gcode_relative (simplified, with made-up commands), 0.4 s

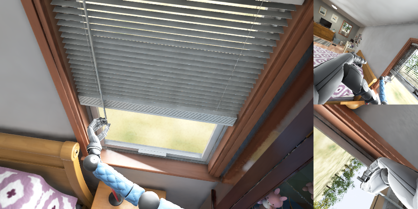R 610 -682 1327, -46 -89 0, 89 -46 0, 6, tips 17 34 124, 24 56 125, 6 57 125, -13 56 121. L 288 101 1609, 11 -94 -33, -99 -8 -12, 96, tips 17 13 122, 29 -106 124, 6 -107 125, -18 -107 121. Camera 326 -73 2229, 4 -66 -75, -99 -13 6

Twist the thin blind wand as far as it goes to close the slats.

T1 G91 G1 X-1.7 Y0.1 Z-0.6 A0.2 B0.1 C14.0 S0.0
T1 M100 (thumb) 1.1 11.8 -5.2
T1 M100 (index) -1.0 -7.1 -2.7
T1 M100 (middle) 0.0 -4.0 -1.8
T1 M100 (ring) 0.0 -2.5 -0.7
T2 G91 G1 X-0.5 Y0.4 Z0.1
